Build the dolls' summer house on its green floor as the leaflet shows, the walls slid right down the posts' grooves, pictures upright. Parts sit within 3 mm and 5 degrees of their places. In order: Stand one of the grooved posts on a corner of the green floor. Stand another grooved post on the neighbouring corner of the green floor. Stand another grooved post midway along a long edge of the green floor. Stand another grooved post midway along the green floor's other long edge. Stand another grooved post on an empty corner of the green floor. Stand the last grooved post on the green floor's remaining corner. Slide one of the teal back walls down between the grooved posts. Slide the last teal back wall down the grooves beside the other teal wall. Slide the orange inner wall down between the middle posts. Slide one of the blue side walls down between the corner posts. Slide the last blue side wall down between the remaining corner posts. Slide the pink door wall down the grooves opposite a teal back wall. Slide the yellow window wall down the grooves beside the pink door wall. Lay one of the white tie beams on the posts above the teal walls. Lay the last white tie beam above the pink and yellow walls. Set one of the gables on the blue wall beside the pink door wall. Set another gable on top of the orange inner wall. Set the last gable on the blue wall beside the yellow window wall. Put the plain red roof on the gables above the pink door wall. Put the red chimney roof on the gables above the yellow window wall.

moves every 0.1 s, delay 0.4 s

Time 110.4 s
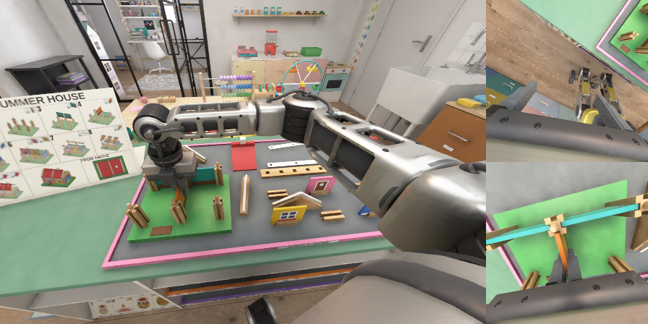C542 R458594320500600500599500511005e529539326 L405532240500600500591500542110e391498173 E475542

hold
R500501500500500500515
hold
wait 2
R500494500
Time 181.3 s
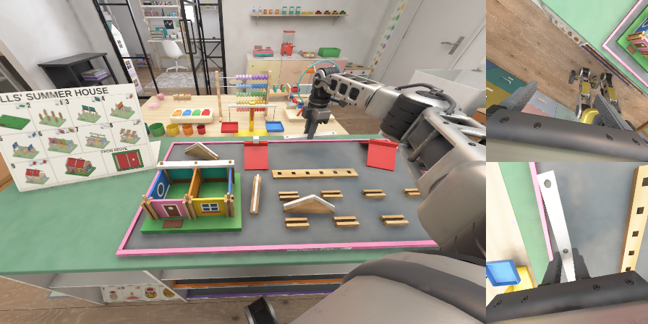C542 R566592391500600499515499401021e582535321 L405532240500600500591500542110e391498173 E475542

R468479475500501500500
R465481472
R464484470499501500500
R463488469499502500500
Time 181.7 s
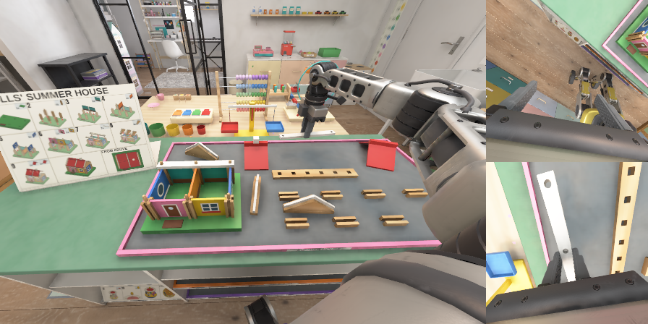C542 R559586385500600500514500401021e586533319 L405532240500600500591500542110e391498173 E475542

R461490469
R461491470500501501500
R462490470500501500500e491495505
R462490470499501500500e487494507
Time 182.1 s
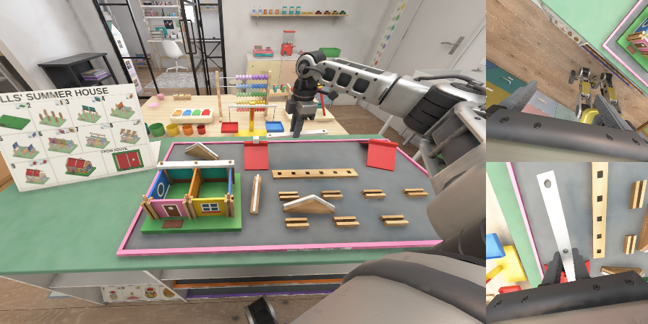C542 R542578371501600500512500401021e589531317 L405532240500600500591500542110e391498173 E475542

R462491469499501500500e485496508
R462492469500502500500e482497509
R462493469e480496509
R462496469499501500500e475495510
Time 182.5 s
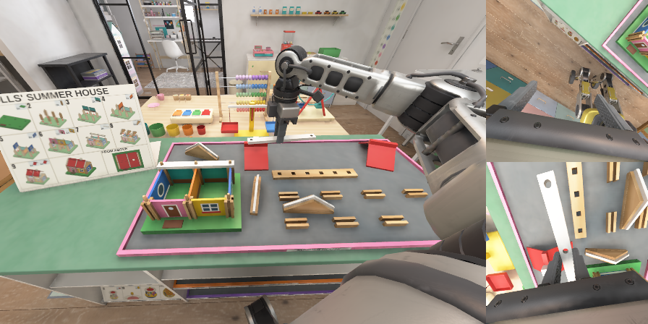C542 R524574357501600500510500401021e585529320 L405532240500600500591500542110e391498173 E475542

R461498470499501500500e473498510
R461499469500501501500e472499509
R462500469500501501500e469498508
R462499469500501500500
